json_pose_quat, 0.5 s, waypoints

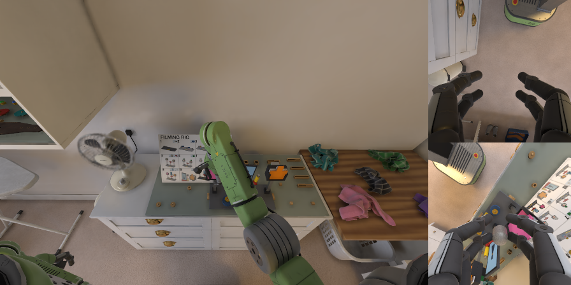R 504 -7 307, 6 -2 -100, 79 61 4, 21, tips 18 -18 147, 18 18 146, -18 20 147, -18 -20 147. L 196 550 138, 0 0 -100, -99 -16 0, 59, tips 18 38 146, 18 -37 147, -18 -37 147, -18 37 147. Base. Camera 114 2 888, 72 0 -70, 0 -100 0
{"right": {"position": [0.504, -0.007, 0.307], "rotation": [0.033, 0.443, 0.896, 0.004], "gripper": 0.021, "thumb": [0.018, -0.018, 0.147], "index": [0.018, 0.018, 0.146], "middle": [-0.018, 0.020, 0.147], "ring": [-0.018, -0.020, 0.147]}, "left": {"position": [0.196, 0.550, 0.138], "rotation": [0.002, 0.763, -0.647, 0.001], "gripper": 0.059, "thumb": [0.018, 0.038, 0.146], "index": [0.018, -0.037, 0.147], "middle": [-0.018, -0.037, 0.147], "ring": [-0.018, 0.037, 0.147]}, "base": [0.000, 0.000, 0.000]}

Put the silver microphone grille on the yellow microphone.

{"right": {"position": [0.550, -0.134, 0.317], "rotation": [0.020, 0.621, 0.783, 0.002], "thumb": [0.018, -0.019, 0.147], "index": [0.018, 0.019, 0.147], "middle": [-0.018, 0.013, 0.145], "ring": [-0.018, -0.013, 0.145]}, "left": {"gripper": 0.058, "middle": [-0.018, -0.038, 0.147], "ring": [-0.018, 0.038, 0.147]}}
